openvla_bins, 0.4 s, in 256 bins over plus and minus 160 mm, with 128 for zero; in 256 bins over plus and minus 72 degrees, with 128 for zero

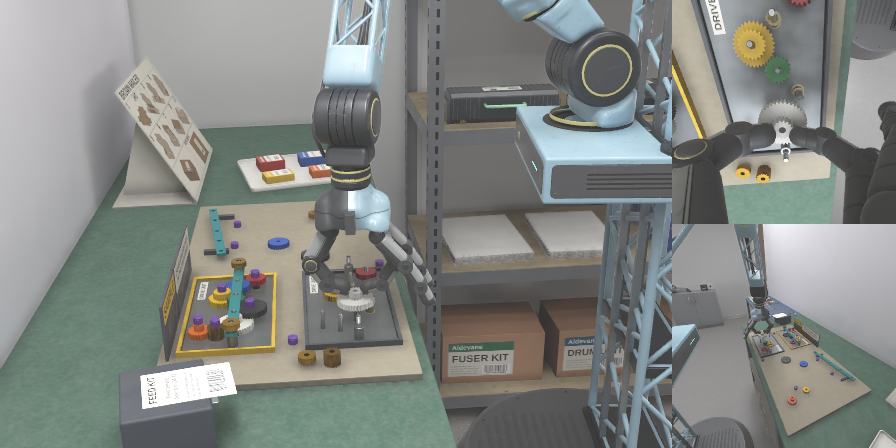R 32 104 1271, 5 93 37, 100 -2 -9, 13, tips 0 -21 158, 30 110 168, 0 16 160, -30 110 168. Base. Camera 639, -3 -93 -37

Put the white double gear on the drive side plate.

128 135 130 128 128 128 0 128 128 128 128 128 128 128 128 128 128 128 128 128 128 128
